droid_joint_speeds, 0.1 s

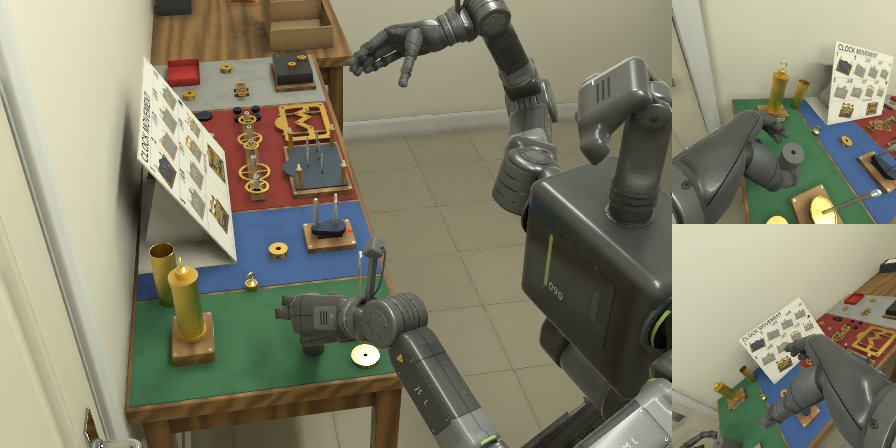R joints 107 129 -34 127 105 -83 92, 208 -468 367, 78 36 -51, 41 -91 -2, 96, tips 15 -12 123, 21 106 124, 4 106 125, -13 107 122, -28 104 102. L joints 75 11 -66 101 54 -56 84, 449 -195 122, -24 -73 -64, -95 32 0, 51, tips 15 -14 124, 23 -81 126, 6 -80 125, -10 -40 66, -21 -39 59. Torso joints 239. Base. Camera 764 635 969, -31 -73 -61, -92 40 0

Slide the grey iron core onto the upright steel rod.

[0.00, 0.00, 0.00, 0.00, 0.00, 0.00, 0.00, 0.00, 0.000, 0.000, 0.000, 0.000, 0.000, 0.000, 0.000, 0.000, 0.000, 0.000, 0.000, 0.000, 0.000, 0.000, 0.000, -0.08, -0.04, -0.05, -0.04, -0.09, 0.06, 0.00, 0.53, 0.000, 0.078, 0.010, 0.000, -0.036, 0.010, 0.000, -0.034, 0.010, 0.000, 0.000, 0.020, 0.000, 0.000, 0.030, 0.000, 0.000, 0.000, 0.00]
